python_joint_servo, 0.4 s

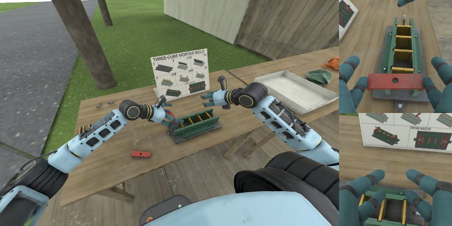R joints -30 58 36 133 58 -60 105, 471 -372 176, 76 11 -64, 14 -99 0, 30, tips 19 -23 131, 19 23 132, -19 23 131, -19 -23 131. L joints 58 13 -69 89 79 -48 65, 460 -179 134, 6 -83 -56, -100 -7 0, 103, tips 19 60 131, 19 -60 131, -19 -51 133, -19 50 133. Torso joints 704. Base. Camera 125 -30 563, 62 -24 -75, -36 -93 0
right.servo_j([-0.531, 1.007, 0.629, 2.324, 1.013, -1.055, 1.831])
right.gripper.move(0.030)
right.move_thumb(0.019, -0.023, 0.131)
right.move_index(0.019, 0.023, 0.132)
right.move_middle(-0.019, 0.023, 0.131)
right.move_ring(-0.019, -0.023, 0.131)
left.servo_j([1.019, 0.231, -1.212, 1.556, 1.384, -0.833, 1.131])
left.gripper.move(0.103)
left.move_thumb(0.019, 0.060, 0.131)
left.move_index(0.019, -0.060, 0.131)
left.move_middle(-0.019, -0.051, 0.133)
left.move_ring(-0.019, 0.050, 0.133)
torso.move(0.704)
base.move(0.000, 0.000, 0.000)

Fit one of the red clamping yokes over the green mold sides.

right.servo_j([-0.532, 1.006, 0.630, 2.324, 1.014, -1.054, 1.829])
right.move_index(0.019, 0.024, 0.132)
right.move_middle(-0.019, 0.024, 0.131)
right.move_ring(-0.019, -0.024, 0.131)
left.servo_j([1.007, 0.170, -1.220, 1.493, 1.445, -0.851, 1.021])
left.move_middle(-0.019, -0.038, 0.134)
left.move_ring(-0.019, 0.037, 0.134)
